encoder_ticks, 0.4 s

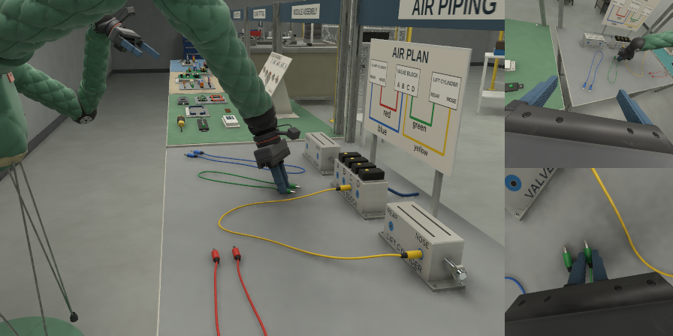R joints -50 124 20 110 -105 55 109, 720 -547 15, 19 -30 -93, -83 -55 1, 13. L joints 47 35 -27 144 -119 87 34, 577 61 319, 53 -66 -53, -72 -69 13, 110. Torso joints 654. Camera 102 -1423 434, 48 81 -32, 86 -51 0
1475,3461,2272,3294,855,2669,3286,13,2578,2445,1742,3682,693,3034,2439,110,654

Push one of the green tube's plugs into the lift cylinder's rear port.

1488,3459,2269,3301,853,2675,3286,0,2578,2445,1742,3683,693,3034,2440,110,654
